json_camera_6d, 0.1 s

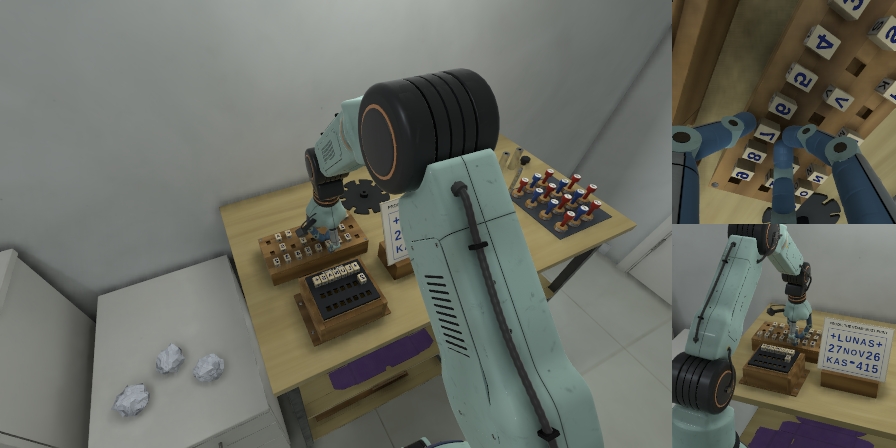R -28 35 836, -4 62 79, -41 -73 55, 18, tips 0 -36 147, 7 3 146, -7 3 146. Base. Camera 705, 0 -69 -73
{"arm": {"position": [-0.028, 0.035, 0.836], "rotation": [-0.912, 0.300, -0.280, -0.409, -0.727, 0.551], "gripper": 0.018, "thumb": [0.000, -0.036, 0.147], "index": [0.007, 0.003, 0.146], "middle": [-0.007, 0.003, 0.146]}, "base": [0.000, 0.000, 0.000]}

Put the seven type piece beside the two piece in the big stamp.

{"arm": {"position": [-0.027, 0.037, 0.835], "rotation": [-0.910, 0.303, -0.283, -0.413, -0.726, 0.550], "gripper": 0.001, "thumb": [0.000, -0.031, 0.147], "index": [0.004, 0.003, 0.146], "middle": [-0.004, 0.002, 0.146]}, "base": [0.000, 0.000, 0.000]}
